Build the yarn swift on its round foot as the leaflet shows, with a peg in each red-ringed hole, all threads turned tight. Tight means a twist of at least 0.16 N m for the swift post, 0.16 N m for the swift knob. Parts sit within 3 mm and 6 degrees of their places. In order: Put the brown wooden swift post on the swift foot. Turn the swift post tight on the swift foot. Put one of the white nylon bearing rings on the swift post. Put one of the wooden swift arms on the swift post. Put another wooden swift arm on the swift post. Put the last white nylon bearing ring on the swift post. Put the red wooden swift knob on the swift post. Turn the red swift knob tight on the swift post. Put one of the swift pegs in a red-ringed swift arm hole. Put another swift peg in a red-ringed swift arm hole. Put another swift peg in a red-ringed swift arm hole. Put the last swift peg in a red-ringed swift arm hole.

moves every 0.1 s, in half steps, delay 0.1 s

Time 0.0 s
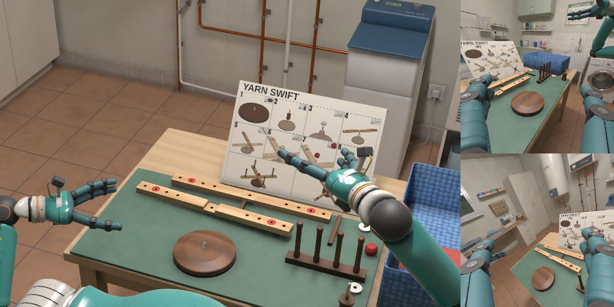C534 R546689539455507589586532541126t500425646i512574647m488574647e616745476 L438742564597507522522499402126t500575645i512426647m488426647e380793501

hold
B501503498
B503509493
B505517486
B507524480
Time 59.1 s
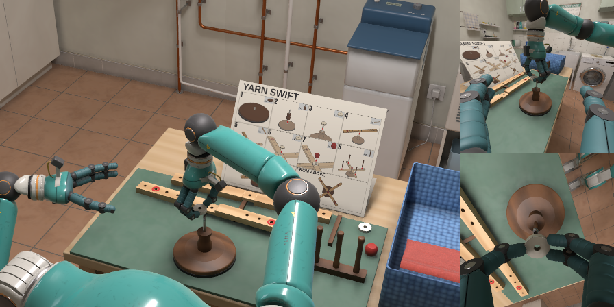C534 R487764587500600500432500427025t500477629i512520631m488519631e537712532 L434742579599507511511499401126t500575645i512426647m488426647e369793523

R508502492
R508502492
R508502494
R508504494
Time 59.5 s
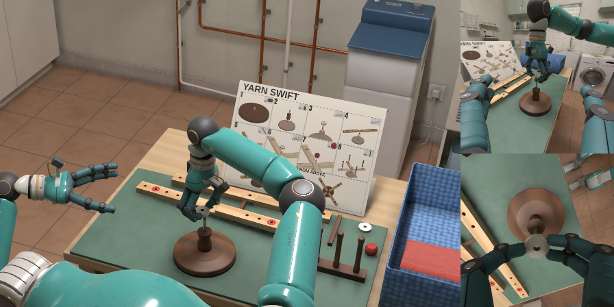C534 R489765585500600500432500427025t500477629i512520631m488519631e540712531 L434742579599507511511499401126t500575645i512426647m488426647e369793523

R504506496
R502508500
R500508502
R498508500
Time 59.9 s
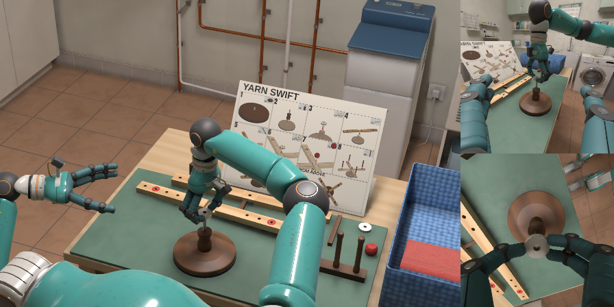C534 R490766584500600500432500427025t500477629i512520631m488519631e542713531 L434742579599507511511499401126t500575645i512426647m488426647e369793523

R500510500
R500512500
R500510500
R500510500
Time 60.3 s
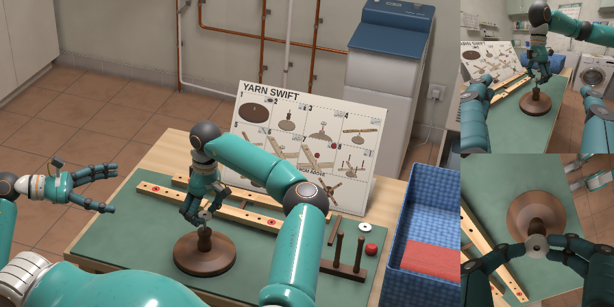C534 R490768584500600500432500427025t500477629i512520630m488519631e542714531 L434742579599507511511499401126t500575645i512426647m488426647e369793523

R500512500
R500512500
R500516500
R500514500t500508497
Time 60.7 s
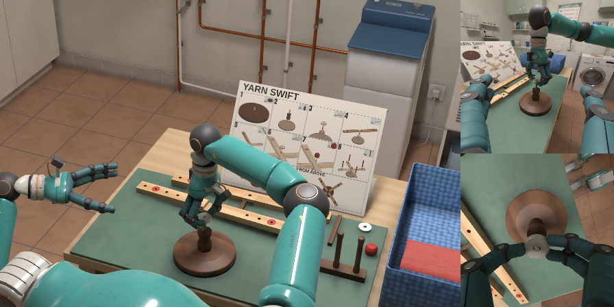C534 R490770584500600500432500427025t500477629i512519630m488518630e542715531 L434742579599507511511500401126t500575645i512426647m488426647e369793523

R500510500
R500510500
R500512500
R500512502
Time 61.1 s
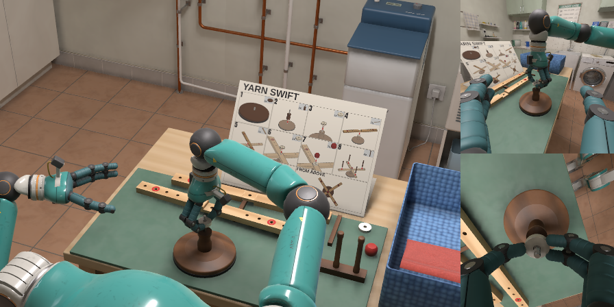C534 R490773584500600500432500427025t500477629i512519630m488518630e543716531 L434742579599507511511499401126t500575645i512426647m488426647e369793523

R500510502
R500510500
R500512500
R500512500
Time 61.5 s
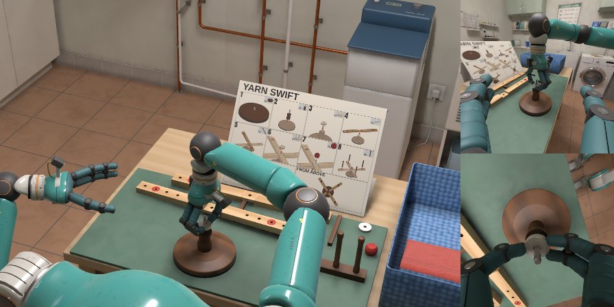C534 R490775584500600500432500427024t500477629i512519630m488518630e543717531 L434742579599507511511499401126t500575645i512426647m488426647e369793523

R500512500
R500512500
R500510500
R500508500
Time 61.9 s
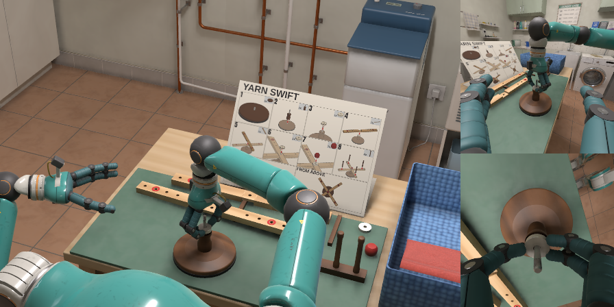C534 R490778584500600500432500427024t500477629i512519630m488518630e543719532 L434742579599507511511499401126t500575645i512426647m488426647e369793523

hold
hold
Ri500493498m500494498
Rt500502503i500497502m500498502
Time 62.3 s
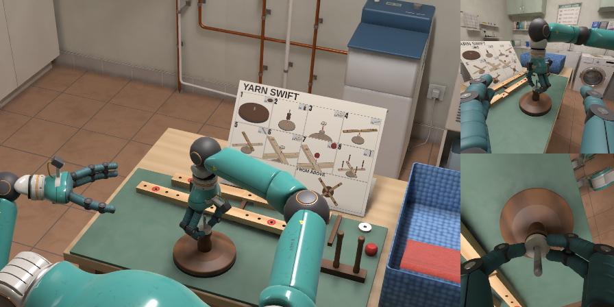C534 R490778584500600500432500427024t500477629i512519630m488518630e543719532 L434742579599507511511499401126t500575645i512426647m488426647e369793523

Rt500484516i500518516m500519516
Rt500464518i500541518m500542518
R500510500t500452512i500553513m500554513
Rt500467503m500543503
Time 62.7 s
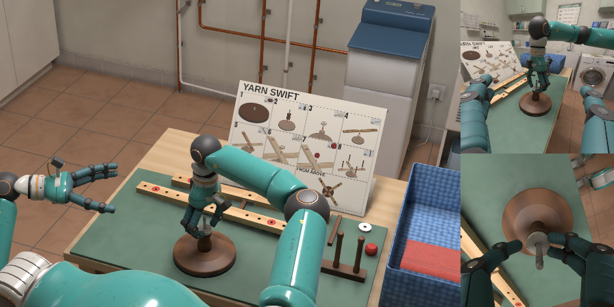C534 R490777584500600500432500427051t500462644i512531643m488530644e543718531 L434742579599507511511500401126t500575645i512426647m488426647e369793523

hold
Rt500492498i500507498m500507498
hold
hold
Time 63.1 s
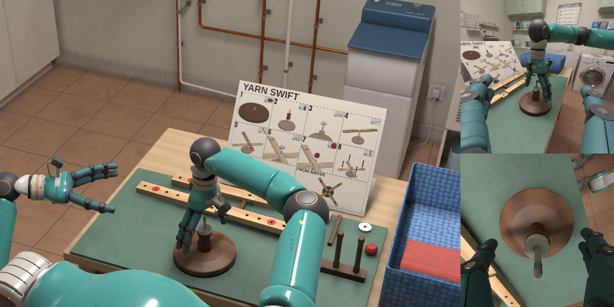C534 R490779584500600500432500427126t500429646i512573647m488573647e543719532 L434742579599507511511499401126t500575645i512426647m488426647e369793523

B501501500
B505505500
B511511500
B517518500
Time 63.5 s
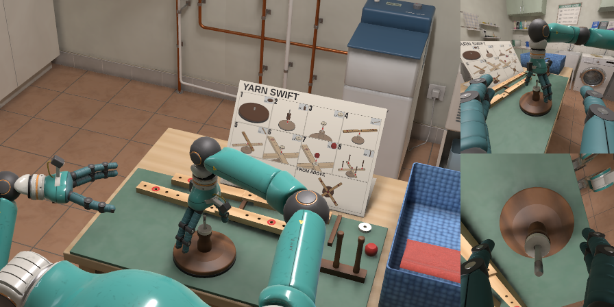C534 R489779585500600500432500427126t500425645i512574646m488574647e542719533 L434742580599507511511500401126t500575645i512426647m488426647e369793524

B522524500
B526529499
B530533499
B531534500
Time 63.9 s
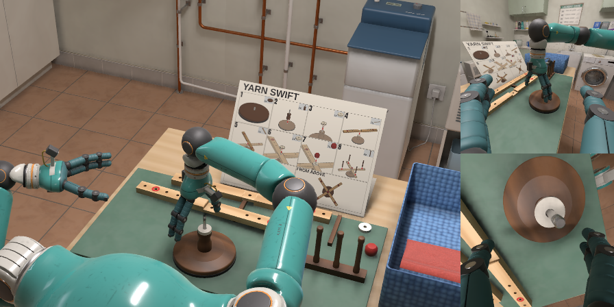C534 R483779597500600500432500427126t500425645i512574646m488574647e536719544 L428742592599507511511500401126t500575645i512426647m488426647e363793536

B531534500
B530532500
B528530499
B524526500
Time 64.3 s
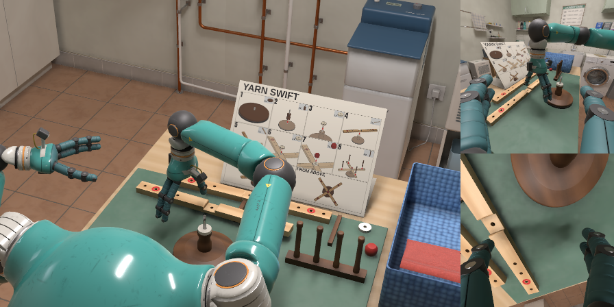C534 R474779615500600500432500427126t500425645i512574646m488574647e527719562 L418742610599507511511499401126t500575645i512426647m488426647e353793554

B519521500
B513514500
B508508500
hold
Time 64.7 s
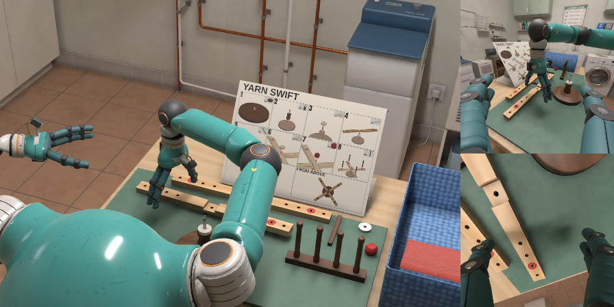C534 R468779627500600499432500427126t500425645i512574646m488574647e521719574 L412742622599507510511499401126t500575645i512426647m488426647e347793565

hold
hold
hold
hold
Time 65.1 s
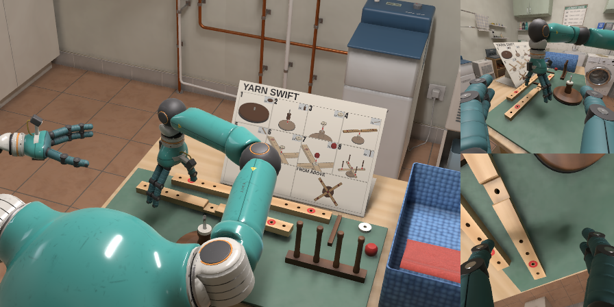C534 R468779627500600500432500427126t500425645i512574646m488574647e521719574 L412742622599507511511500401126t500575645i512426647m488426647e347793566

R502500502502486502500t500504500i500496500m500496500
R506500500502472504500t500512500i500488500m500488500
R508500500504466506500t500512500i500488500m500488500
R510500500506462506500t500510500i500488500m500489500
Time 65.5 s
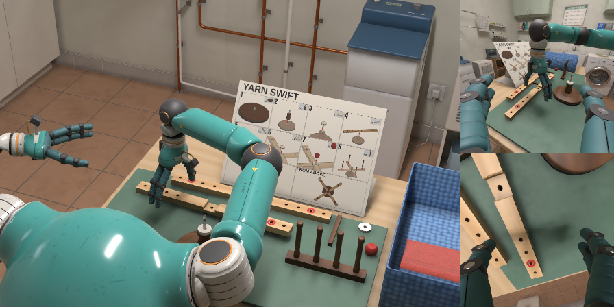C534 R468779627499600500439499420121t500430646i512569647m488569647e522720574 L412742622599507511511499401126t500575645i512426647m488426647e347793566

R512500502506456506500t500507500i500488500m500489500
R510500502506452506500t500506500i500488500m500489500
R512500502508450506500t500505500i500488500m500489500
R512500500510448506500t500506500i500488500m500489500
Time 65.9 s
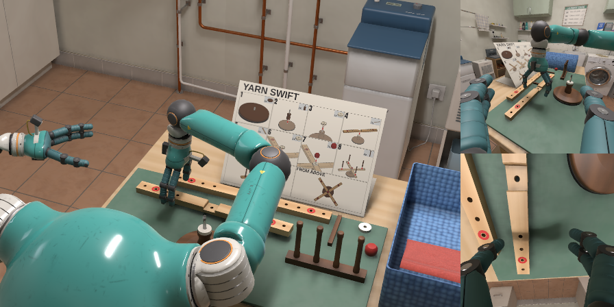C534 R470779628493600503468501405095t500442646i512553647m488554647e527721573 L412742622599507511511499401126t500575645i512426647m488426647e347793566

R512500500510448506500t500507500i500488500m500489500
R510500502510450504500t500508500i500488500m500489500
R510500502512448504500t500509500i500488500m500488500
R510500502512448504500t500509500i500495500m500490500
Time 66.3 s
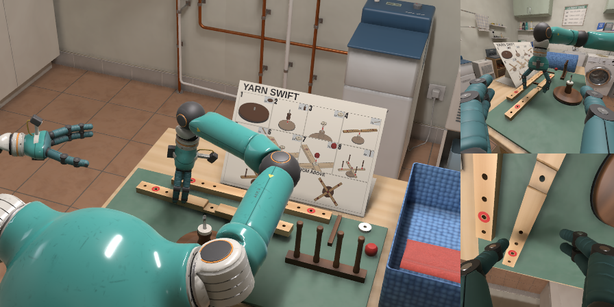C534 R473779628488599506506507400074t500449646i512539647m488541647e532723571 L412742622599507511511499401126t500575645i512426647m488426647e347793566

R510500500512450504500t500509500i500495500m500495500
R512500500514450505500t500509500m500496500
R510502500514448505500t500503500i500499500m500499500
R510500502514450503500t500503499i500495499m500495499
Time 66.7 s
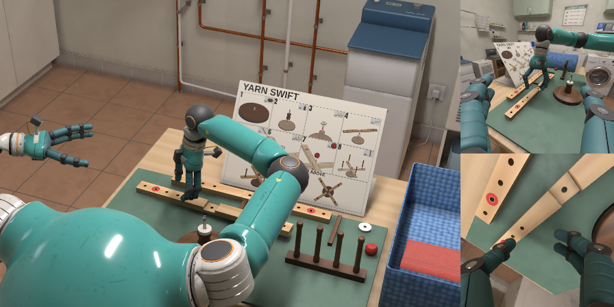C534 R475779629481598509543516411055t500460646i512532647m488533647e537725569 L412742622599507511511499401126t500575645i512426647m488426647e347793566

R510500502516450503500t500503500i500499500m500499500
R510500502518450503500t500505500
R510500500518450503500t500505500m500501500
R508502500518452501500i500498499m500498499
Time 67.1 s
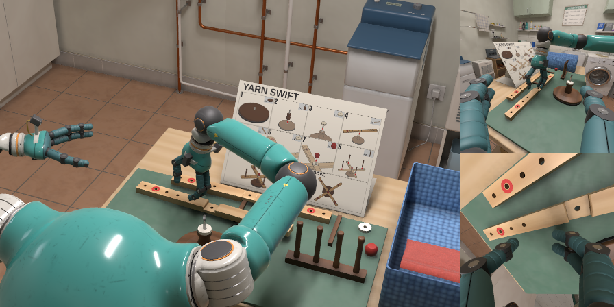C534 R477779629475596512573526437049t500464646i512530647m488530647e541727567 L412742622599507511511499401126t500575645i512426647m488426647e347793566

R508502502518452501500i500501500m500501500
R508500502520450501500i500501500m500501500
R508502500520450501500
R508502500520452501500
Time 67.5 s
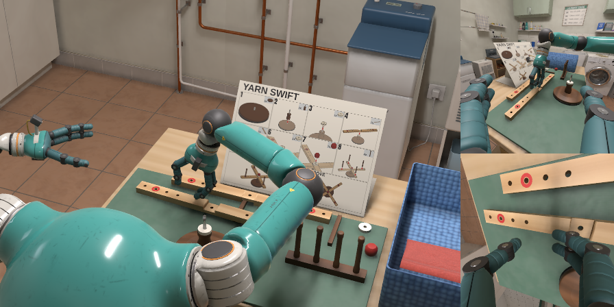C534 R478779629470594514590533472046t500467645i512530646m488530646e545730564 L412742622599507511511499401126t500575645i512426647m488426647e347793566

R508500500522452499500
R508502500522452499500
R508500502524454499500
R508500502524454499500
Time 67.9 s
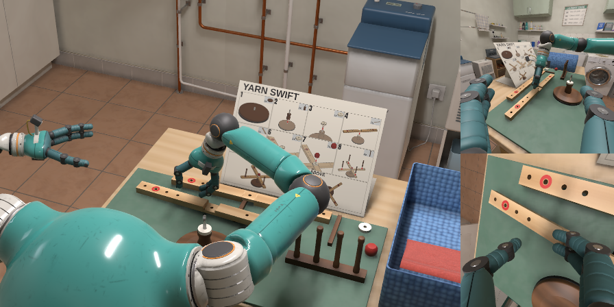C534 R480779630464592517593534511046t500467645i512531646m488531646e548732562 L412742622599507511511499401126t500575645i512426647m488426647e347793566

R506502500524454499500
R506502500524454499500
R512504502526454497500e515506487
R516504503526454497500
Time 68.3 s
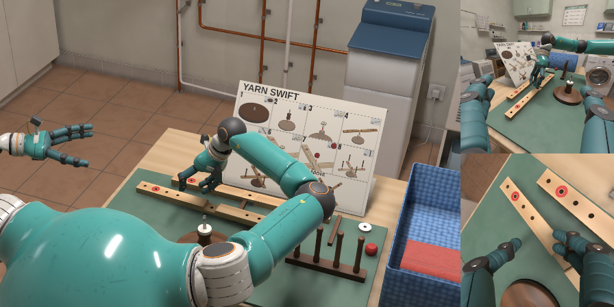C534 R481780630458589520583528548046t500467645i512531646m488531646e551735559 L412742622599507511511499401126t500575645i512426647m488426647e347793566

R516506503528454497500
R514510503528456497500
R510508502526460497500
R504508500522466497500
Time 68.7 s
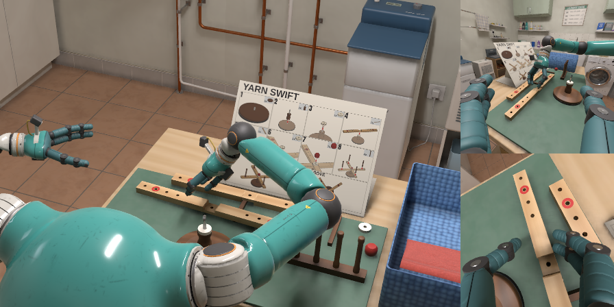C534 R484781631453586522562513578046t500467645i512531646m488531646e554738556 L412742622599507511511499401126t500575645i512426647m488426647e347793566

R502506500518474497500
R500506500512482498500
R500502500506490498500
hold
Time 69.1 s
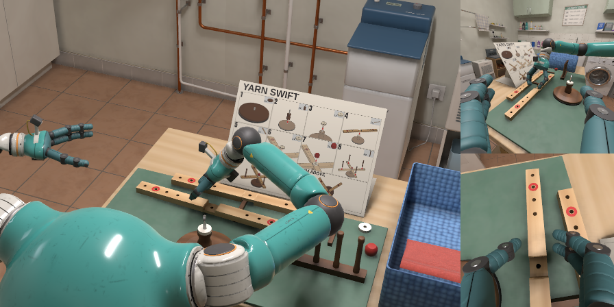C534 R485782631450583524544501590046t500467645i512531646m488531646e556740555 L412742622599507511511499401126t500575645i512426647m488426647e347793566

hold
hold
R500518498
R500534496
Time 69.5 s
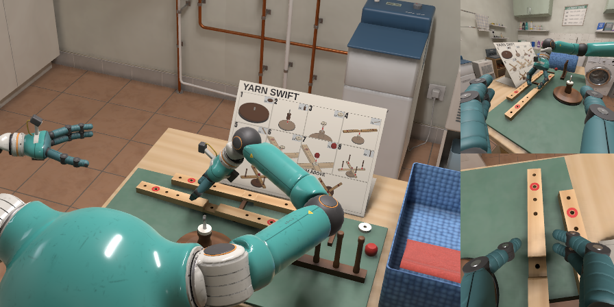C534 R485782631450583524543500590046t500467645i512531646m488531646e556740555 L412742622599507511511499401126t500575645i512426647m488426647e347793566

R500540496
R500534498
R502530498
R502522500
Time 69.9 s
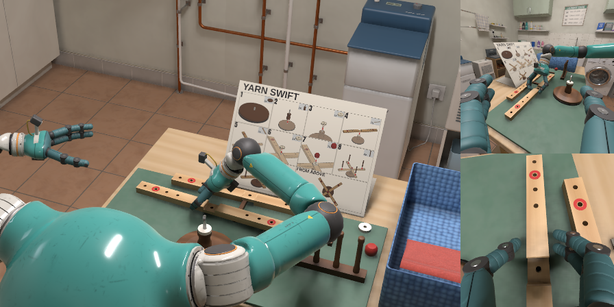C534 R485791630450583523543500590046t500467645i512531646m488531646e556744554 L412742622599507511511499401126t500575645i512426647m488426647e347793566

R500512500
hold
hold
Rt500504500i500496500m500496500
Rt500505500i500495500m500495500
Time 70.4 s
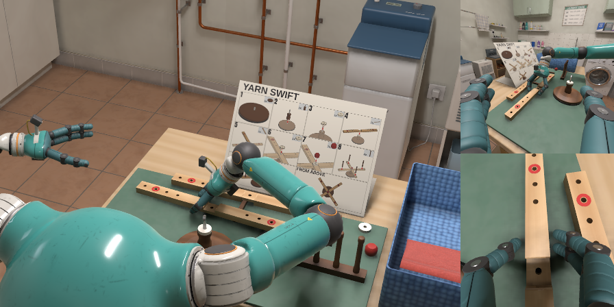C534 R485793630450583523543500590046t500467645i512531646m488531646e555746553 L412742622599507511511499401126t500575645i512426647m488426647e347793566

Rt500505500
Rt500505500i500495500m500495500
Rt500505500i500495500m500495500
Rt500505500i500495500m500495500
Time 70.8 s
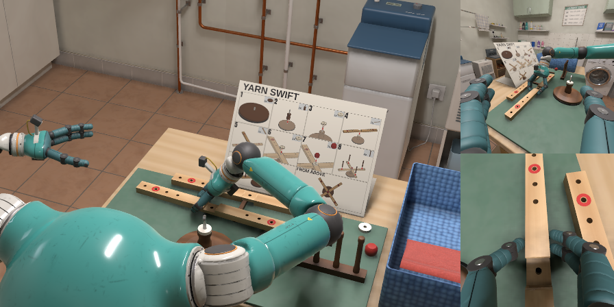C534 R485793630450583523543500590034t500474645i512525646m488525646e555746553 L412742622599507511511499401126t500575645i512426647m488426647e347793566

Rt500502500i500495500m500495500
Rt500507498i500495499m500495499
Rt500520492i500486495m500486495
Rt500532484i500477490m500477490
Rt500534482i500475489m500475489
Ri500474489m500474489
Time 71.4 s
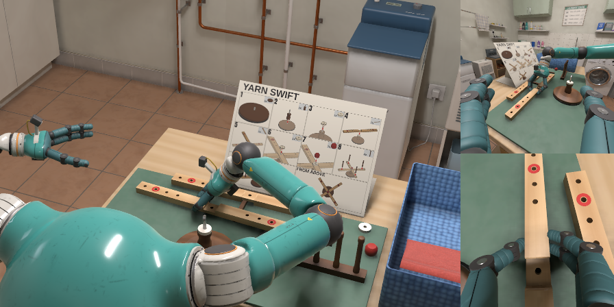C534 R485793630450584523543500590027t500477645i512522646m488522646e555746553 L412742622599507511511499401126t500575645i512426647m488426647e347793566

Rt500533483
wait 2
R500484498
R498466496
R497452484500496500500
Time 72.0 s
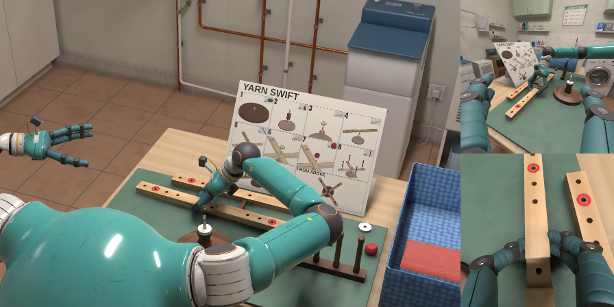C534 R485792630450583523543500590027t500477644i512522646m488522646e556745553 L412742622599507511511499401126t500575645i512426647m488426647e347793566

R493444470500490500500
R490444456500480498500
R484446445500470496500
R482448437500464498500
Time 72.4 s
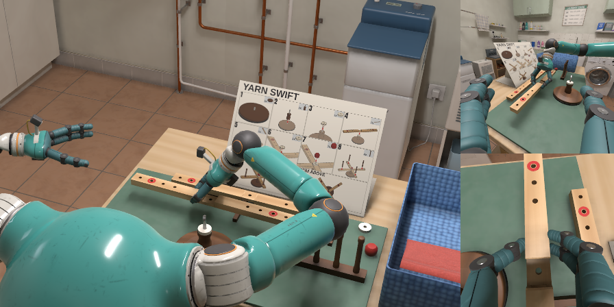C534 R484781624449584520536500593027t500477644i512522646m488522646e558740552 L412742622599507511511499401126t500575645i512426647m488426647e347793566

R481450431498464500500
R481450427498464500500
R483450429500466500500e508474494
R482454433500468500500e508476494
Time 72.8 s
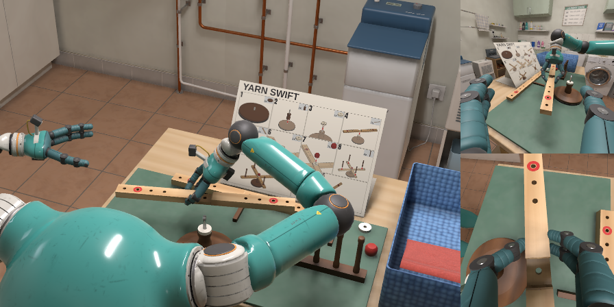C534 R479770608446584505510500600027t500477644i512522646m488522646e560736551 L412742622599507511511499401126t500575645i512426647m488426647e347793566

R484460441500472502500
R488470458500478502500
R493480472498486502500
R497490486498492500500
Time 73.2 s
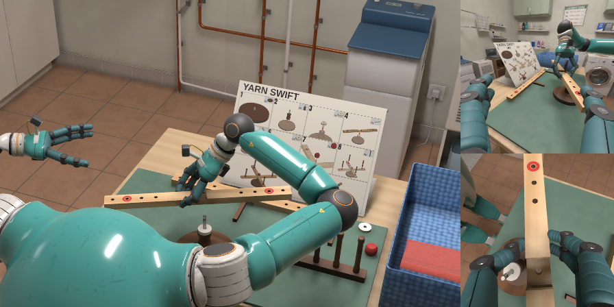C534 R476761596445584495489499599027t500478644i512522646m488522646e562732550 L412742622599507511511499401126t500575645i512426647m488426647e347793566

R498496494
hold
hold
hold
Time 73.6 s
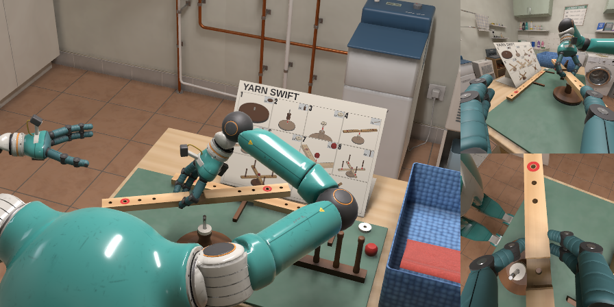C534 R476760594445583492485500599027t500478644i512522646m488522646e561731550 L412742622599507511511499401126t500575645i512426647m488426647e347793566

R504500490
R509500480
R515500471502502502500
R517502465
